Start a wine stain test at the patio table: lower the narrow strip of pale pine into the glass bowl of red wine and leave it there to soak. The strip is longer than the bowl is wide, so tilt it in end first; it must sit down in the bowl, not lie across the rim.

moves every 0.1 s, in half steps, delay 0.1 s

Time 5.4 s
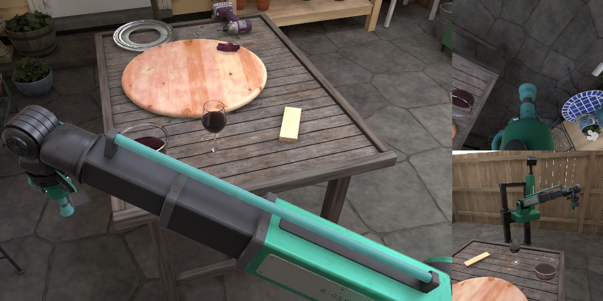C542 R424644370500600500452500412040e447604363

hold
R504500506
R513502513
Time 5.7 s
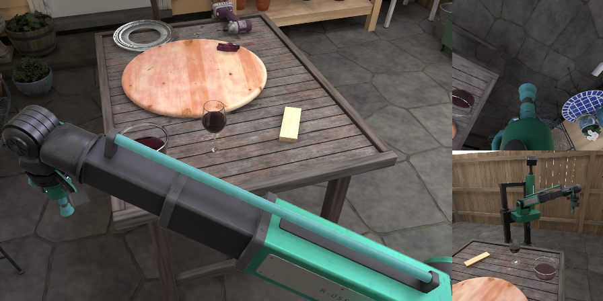C542 R424644370500600500452500412040e447604363

R523504527
R532504539500498500500
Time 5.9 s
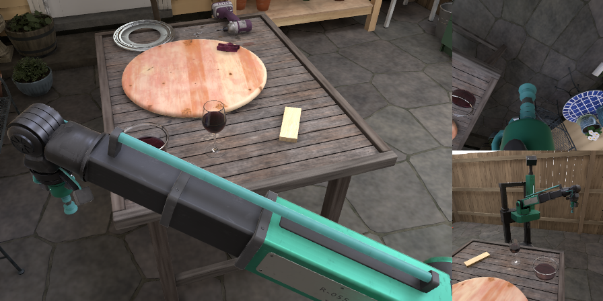C542 R426644372500600500452500412040e448604364

R544506552
R557508566500498500500
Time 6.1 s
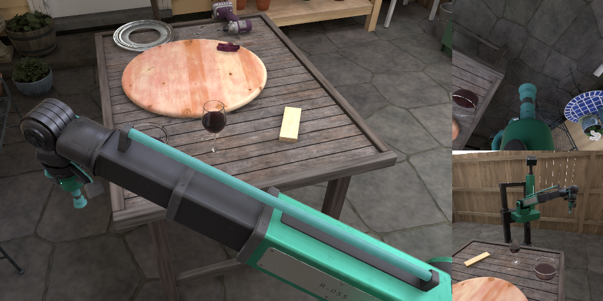C542 R430645377500600500453500412040e451604367

R563510575500498500500
R568510581500496500500
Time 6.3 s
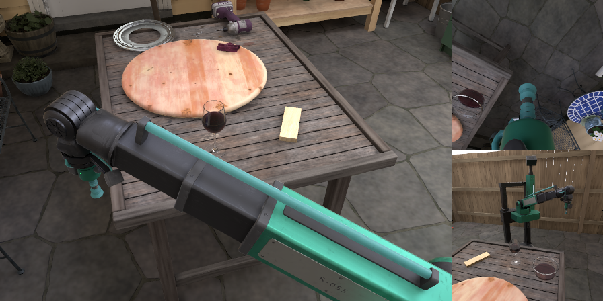C542 R436646384500600500453500412040e457605373

R570512583
R570514581502496500500
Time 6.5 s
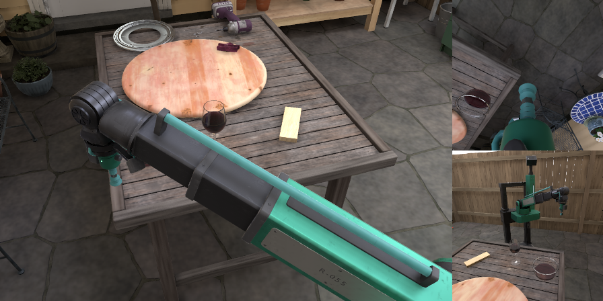C542 R442647391500600500454499411040e463606381

R568516581502496500500
R568516581500496498500
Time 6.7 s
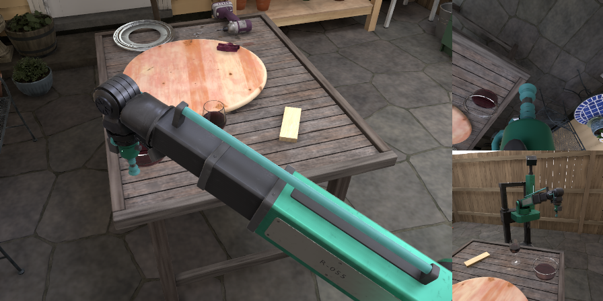C542 R452649402499600500456500410040e470608388

R570516581500496498500
R570516581500496500500
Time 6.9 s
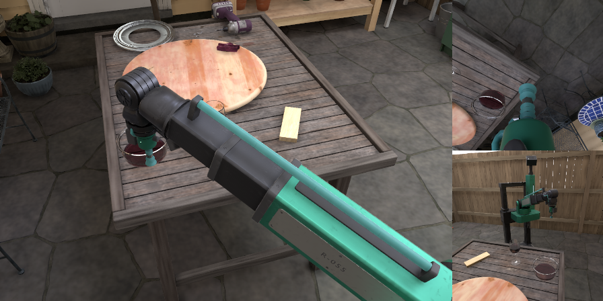C542 R457650409500600500457500410040e477609396

R568518579502496500500
R570520583502494500500
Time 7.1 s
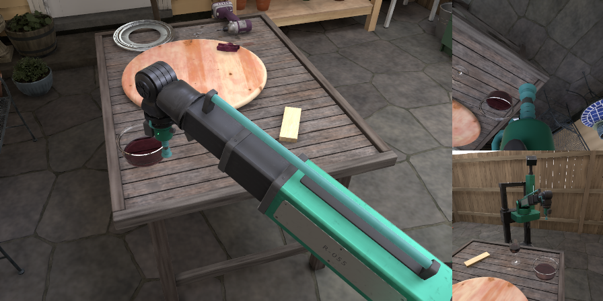C542 R467653420500600499458499409040e484611403

R568520581
R570522581500496500500
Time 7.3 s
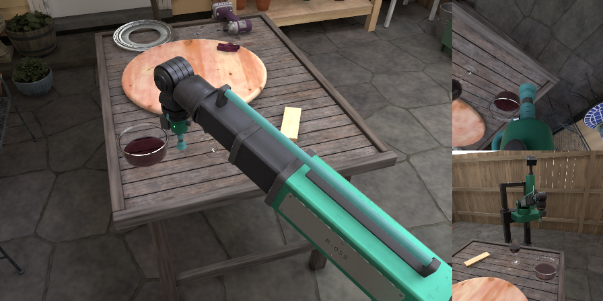C542 R474655429499600500460500408040e490613411

R570522581500494498500
R570522583502494498500
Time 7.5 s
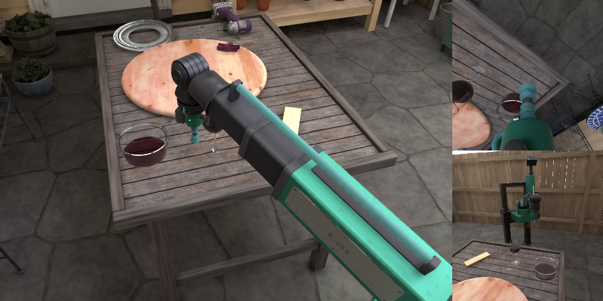C542 R482657438499600499462499408040e497615418

R568524581502496500500
R568526581500496500500
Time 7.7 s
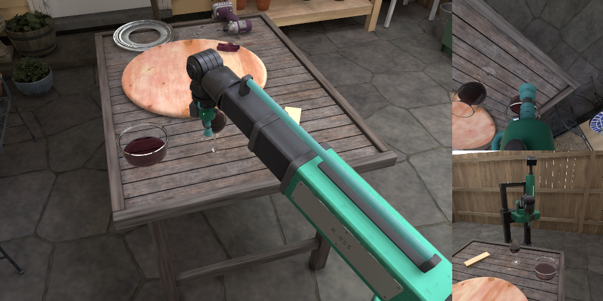C542 R490660447500600500464500407040e503617426

R568526581500494500500
R568526579502494500500
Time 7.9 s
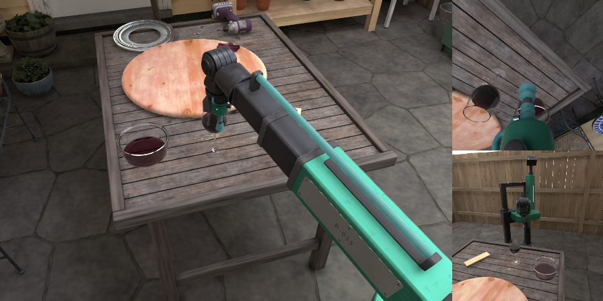C542 R497663456500600499466499406040e509619434

R568528579502496498500
R566530579500496498500
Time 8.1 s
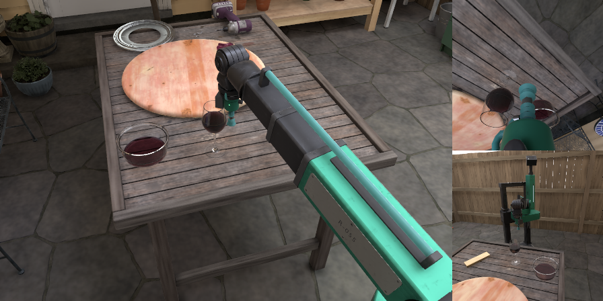C542 R505666465500600500468500405040e515622442

R568532581500494500500
R565532577
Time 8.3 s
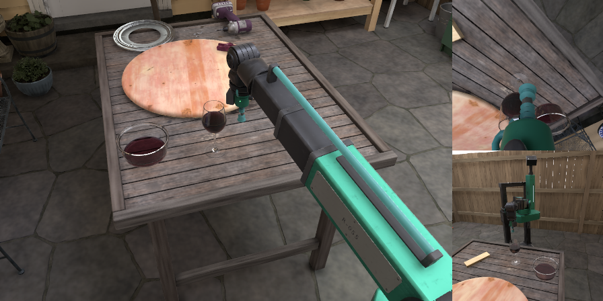C542 R510668472500600500469500405040e521625450

R568532579502496500500
R566534579502496498500
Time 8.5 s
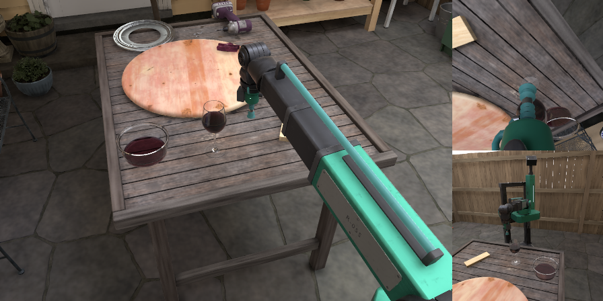C542 R519673482499600500471500404040e527627458

R565536577500496498500
R565538575500496500500
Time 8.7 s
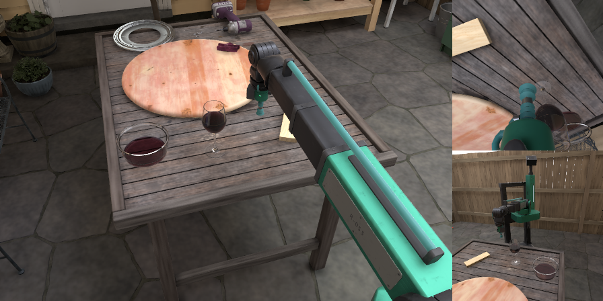C542 R527677491500600500472500404040e533631466

R565542575500496500500
R563542577500496500500
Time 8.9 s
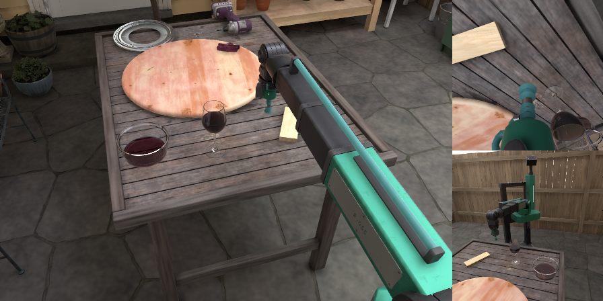C542 R534681499500600500474500403040e539634474

R561544573
R559548571502498500500
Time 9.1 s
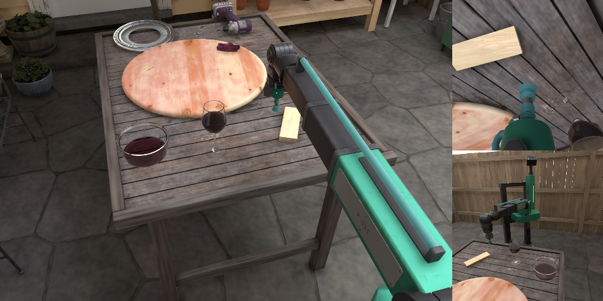C542 R541686508500600499475499403040e545638482

R555548564502496500500
R546544554
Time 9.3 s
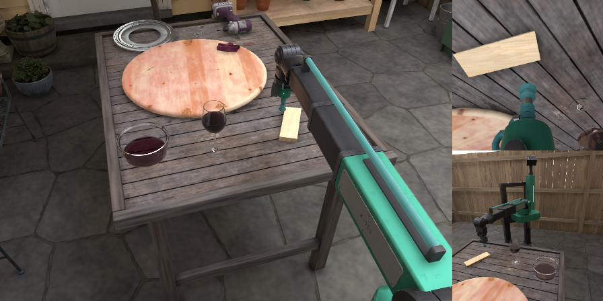C542 R546690514499600500476500403040e551643489

R536538542
R527532533
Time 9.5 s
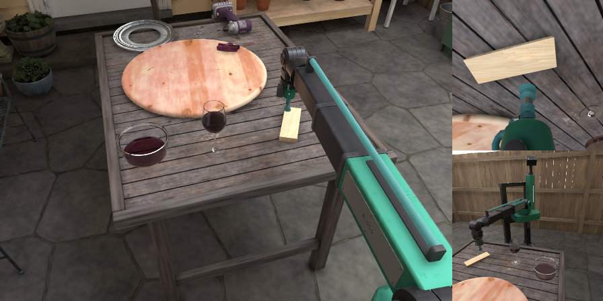C542 R552696521499600500477500403040e556647495

R521526525
R513518515500498498500
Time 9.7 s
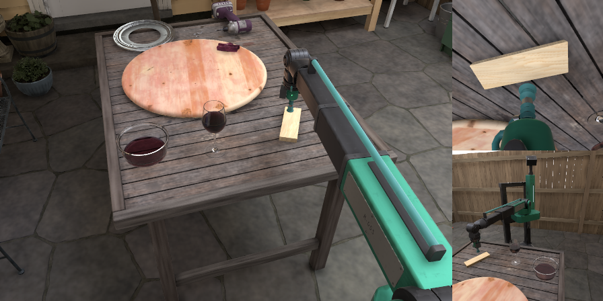C542 R555699524499600500477500403040e558650499

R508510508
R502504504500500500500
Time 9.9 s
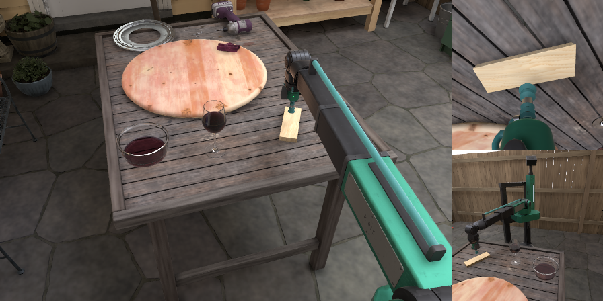C542 R556701526500600500478500402040e559652501

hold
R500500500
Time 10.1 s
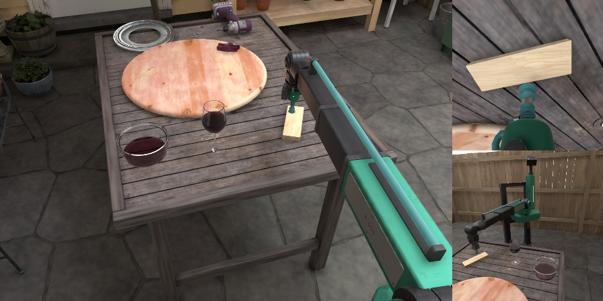C542 R556701526500600500478500403040e560653501

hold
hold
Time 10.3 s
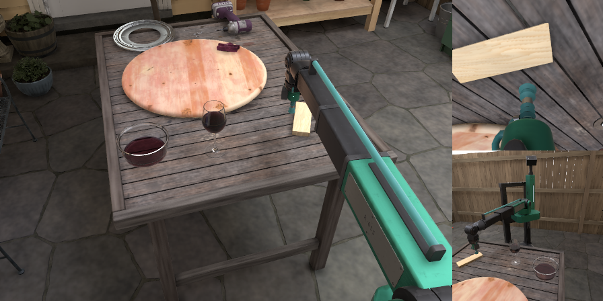C542 R556701526500600500478500403040e560653501

R508500504500500500460
R517502511
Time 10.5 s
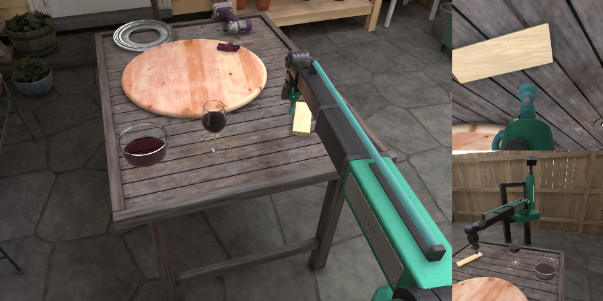C542 R556701526500600500478500403040e560653501

R529506519
R535510524
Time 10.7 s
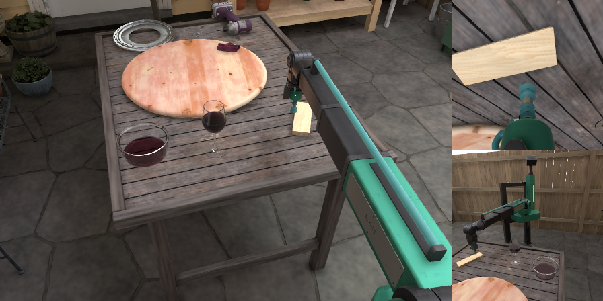C542 R559702528500600500478500403040e561653503

R537516524500498500500
R535524524
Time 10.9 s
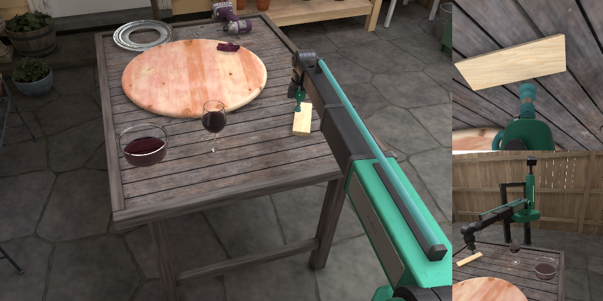C542 R563703531500600500478500402000e565654505

R527530519
R517532511
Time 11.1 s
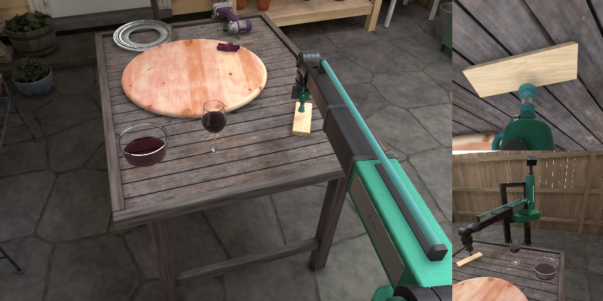C542 R567706533500600500478500402000e568656508

R508530506
R504524502
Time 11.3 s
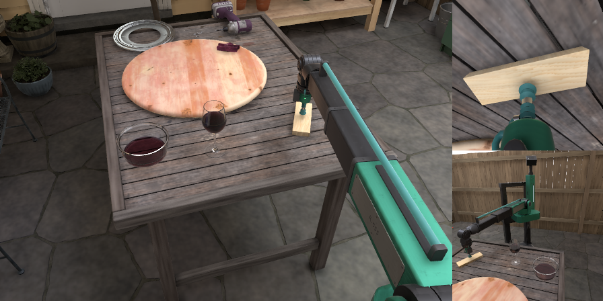C542 R568709534500600500478500402000e570659509

R502518500
R500512500
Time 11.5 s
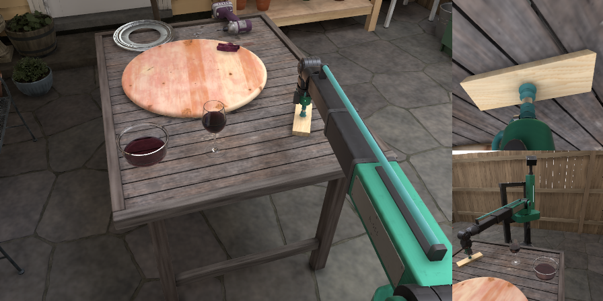C542 R568712534500600500478500402000e570662509

R500506500
hold
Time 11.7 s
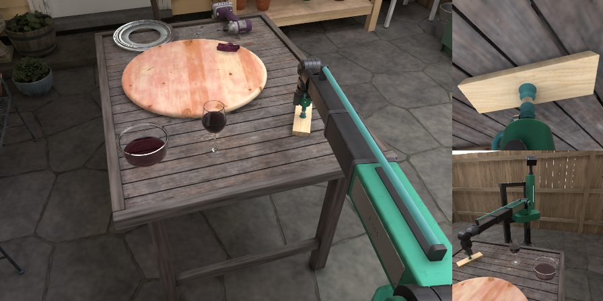C542 R569713534500600500478500402000e571663509

hold
R498492500
R496476500
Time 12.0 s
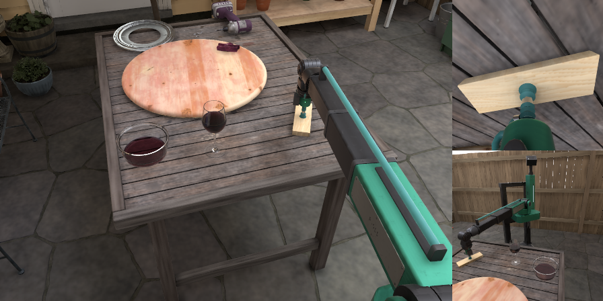C542 R569713534500600500478500402000e571663509

R492456498
R486440499
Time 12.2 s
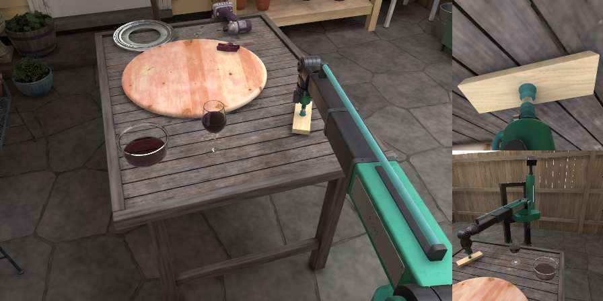C542 R568709534500600500478500402000e570661509

R474426497
R462414494
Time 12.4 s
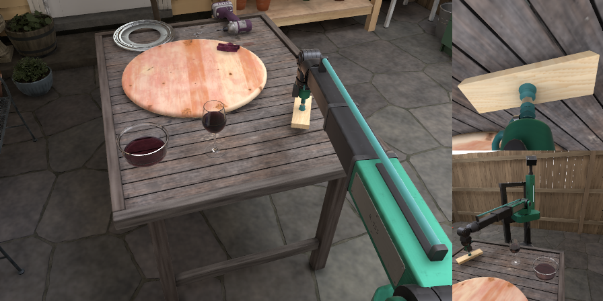C542 R566702534500600500478500402000e569656509

R450412490500504500500
R441410489500506500500
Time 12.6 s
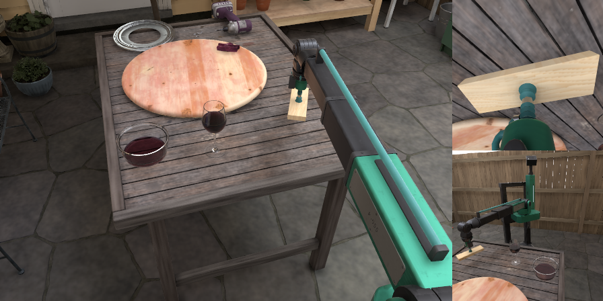C542 R563695533500600500478500402000e565647509

R433416485500508500500
R427422483500510500500
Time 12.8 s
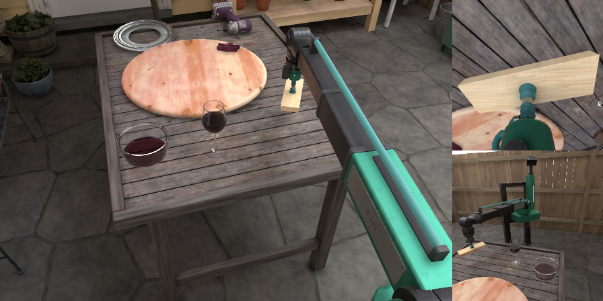C542 R554683532500600500475500403000e560639507

R421430479500512500500
R415434478500514500500
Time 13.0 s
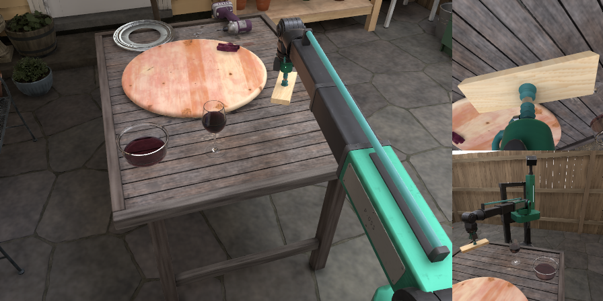C542 R546674530500600500471500404000e552631506

R413442474500514500500
R407448472500514502500
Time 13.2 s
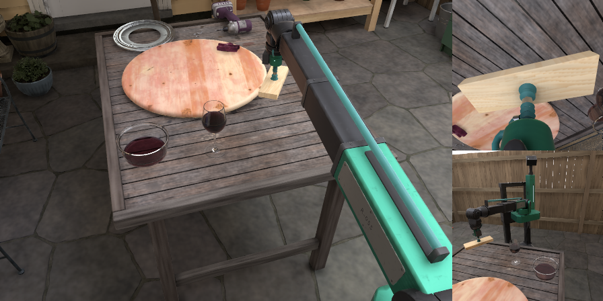C542 R536668527501600500466501406000e544624503

R405458470498516502500
R403464470498518500500
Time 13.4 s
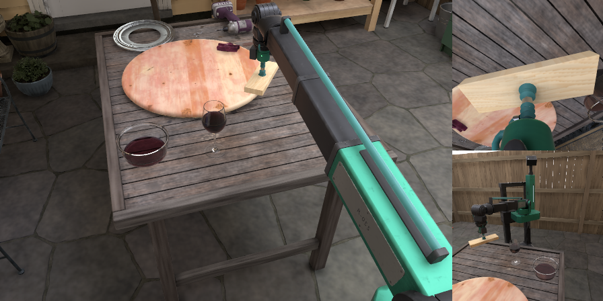C542 R526662524500600500461500408000e535619500

R403470468500518500500
R398476464500518500500
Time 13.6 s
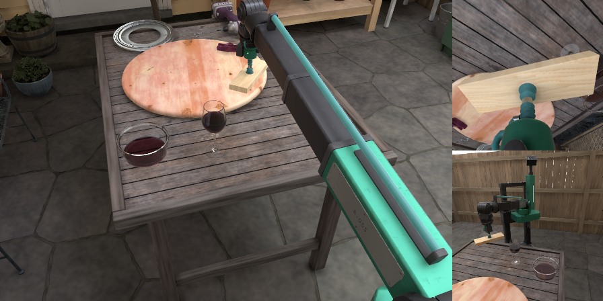C542 R515658520500600500454500411000e526616498

R398484464500518500500
R396490465498518502500
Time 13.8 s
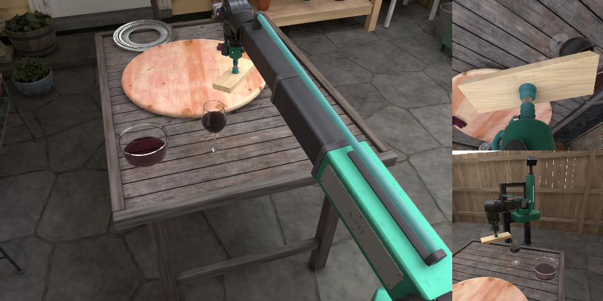C542 R504656516501600500448500414000e516613495

R396494463494518506500
R400500460488516509500
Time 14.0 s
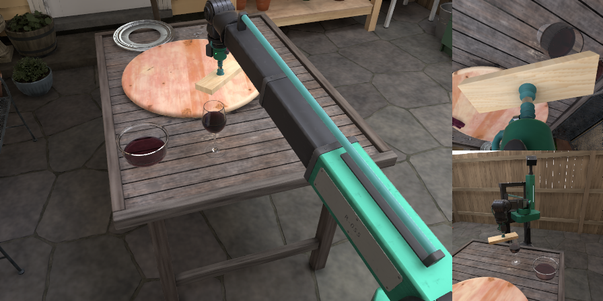C542 R493655512500600499442499418000e506612491

R400506460483516513500
R400510460481516517500
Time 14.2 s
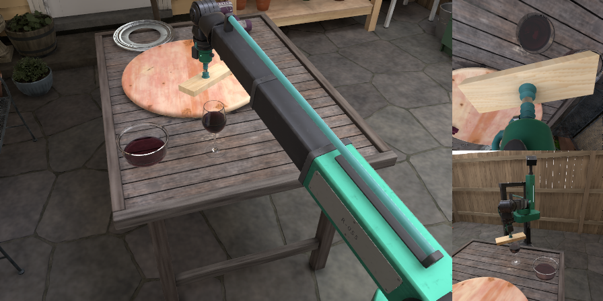C542 R481656508496600494438493422000e497612489

R400514460479514521500
R400518458477512523500
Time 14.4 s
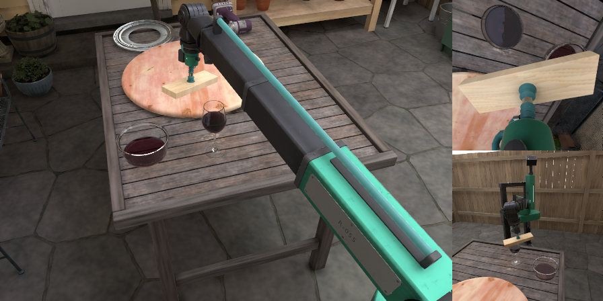C542 R470657503488598487434483427000e490614489

R400524458477512523500
R404528458477510523500
